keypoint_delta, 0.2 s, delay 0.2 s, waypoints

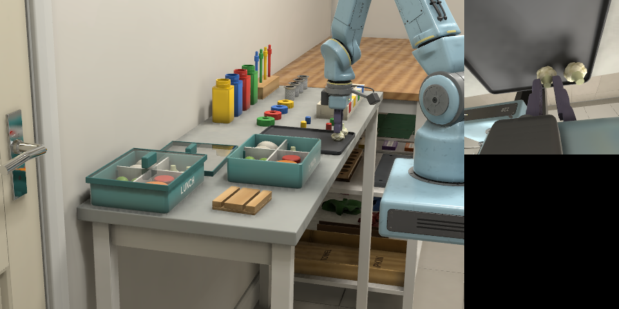R 270 475 1910, 0 100 0, 30 0 95, 17. Base. Camera 516, 0 28 96, 100 0 0

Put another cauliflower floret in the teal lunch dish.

R500501500501499504498500496 B500500500
